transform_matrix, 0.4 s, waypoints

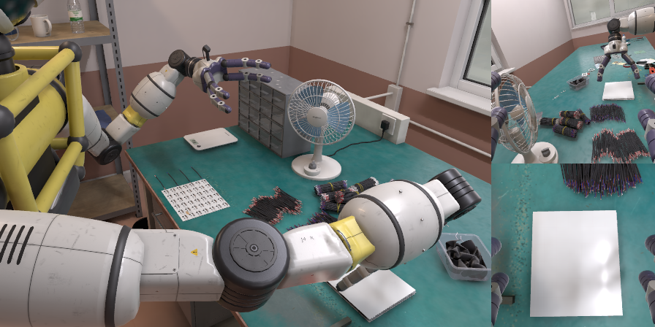R 897 -32 100, -21 42 -88, 89 45 0, 202, tips 29 -117 235, 29 117 235, -29 117 235, -29 -117 235. L 624 585 383, 71 -71 -7, -70 -68 -24, 202, tips 29 117 235, 29 -117 234, -29 -117 234, -29 117 234. Camera 468 -819 854, 10 87 -49, 99 -10 1
right matrix: -0.396 0.894 -0.208 0.897 0.788 0.447 0.424 -0.032 0.472 0.004 -0.882 0.100; gripper: 0.202; thumb: 0.029 -0.117 0.235; index: 0.029 0.117 0.235; middle: -0.029 0.117 0.235; ring: -0.029 -0.117 0.235
left matrix: -0.121 -0.698 0.706 0.624 -0.217 -0.675 -0.705 0.585 0.969 -0.239 -0.070 0.383; gripper: 0.202; thumb: 0.029 0.117 0.235; index: 0.029 -0.117 0.234; middle: -0.029 -0.117 0.234; ring: -0.029 0.117 0.234

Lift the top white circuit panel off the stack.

right matrix: -0.439 0.898 -0.014 0.899 0.898 0.440 0.019 -0.023 0.023 -0.004 -1.000 0.042; index: 0.029 0.116 0.235; middle: -0.029 0.116 0.235; ring: -0.029 -0.116 0.235
